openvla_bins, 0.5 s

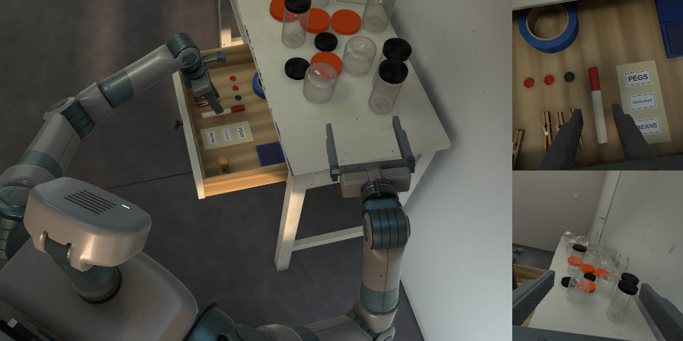R 224 -91 1134, -3 -75 66, 99 -11 -8, 128. L -118 -204 1616, 27 41 87, 24 84 -48, 45. Camera 2012, 3 -50 -87

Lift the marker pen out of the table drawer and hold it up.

128 128 128 128 128 128 255 130 139 149 128 128 128 72
